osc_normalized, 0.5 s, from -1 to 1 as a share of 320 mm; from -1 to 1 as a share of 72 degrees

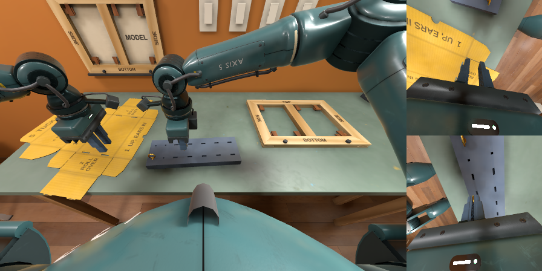R 368 61 897, 0 1 -100, 100 4 0, 3. L 364 296 903, 1 0 -100, -100 -5 -1, 20. Base. Head 0 47. Camera 109 0 1217, 68 0 -73, 0 -100 0

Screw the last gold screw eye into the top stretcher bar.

[0.000, -0.377, 0.088, 0.000, 0.000, 0.000, 1.00, -0.007, -0.355, -0.067, -0.004, 0.007, 0.000, 0.63, 0.000, 0.000, 0.000, 0.000, 0.000]
